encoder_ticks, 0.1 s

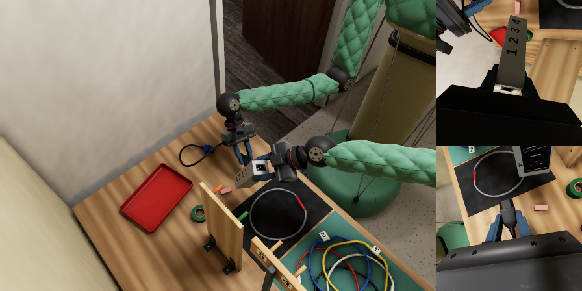R joints 14 -7 23 97 29 -102 97, 742 -265 106, 27 58 -77, 93 -37 4, 29. L joints 75 23 -102 94 -145 26 -114, 830 -161 253, 46 -66 -59, 66 70 -26, 44. Torso joints 914. Camera 1287 131 1170, -41 -40 -82, -65 76 -4
2202,1964,2313,3151,2375,885,3147,29,2897,2313,882,3115,398,2342,756,44,914

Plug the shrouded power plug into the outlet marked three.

2169,1962,2291,3247,2362,906,3233,20,2925,2294,863,3136,391,2412,749,34,914
